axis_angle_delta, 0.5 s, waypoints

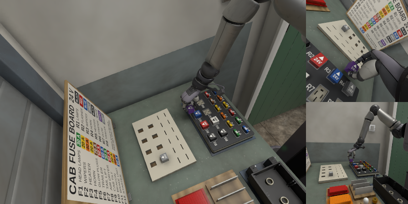R 446 -325 100, 0 1 -100, 100 0 0, 14, tips 13 20 105, 13 57 105, 5 37 54, -9 35 48. Base. Camera 643 93 737, -7 -64 -77, -92 33 -19

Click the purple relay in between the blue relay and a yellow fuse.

position: -8.0 1.5 -2.1; rotation: -0.23 0.26 -0.94 0.9; gripper: 0.0; thumb: 0.0 0.6 -0.2; index: 0.1 -0.6 -0.1; middle: 0.0 0.0 0.0; ring: 0.0 0.1 0.0
base: 0.0 0.0 0.0
